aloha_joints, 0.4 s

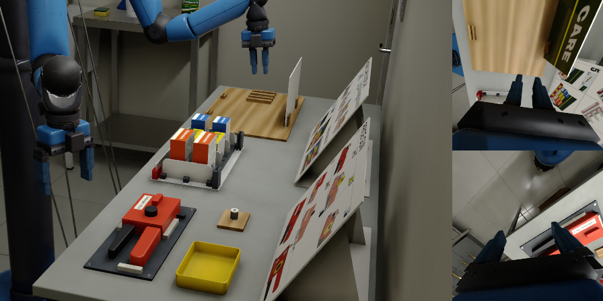R joints 60 8 104 0 -111 -31, 281 -558 125, 0 0 -100, 48 88 0, 94. L joints 1 19 101 1 -112 -93, 558 222 197, 14 -1 -99, 99 -4 14, 24. Torso joints 817. Base. Camera 805 -1631 683, -17 91 -38, 98 20 6
[0.018, 0.336, 1.762, 0.010, -1.962, -1.621, 0.25, 1.039, 0.138, 1.808, -0.001, -1.941, -0.538, 1.00, 0.817, 0.000, 0.000, 0.000]

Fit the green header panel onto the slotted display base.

[0.175, 0.545, 1.470, 0.007, -1.957, -1.775, 0.25, 1.038, 0.138, 1.808, -0.002, -1.941, -0.538, 1.00, 0.817, 0.000, 0.000, 0.000]
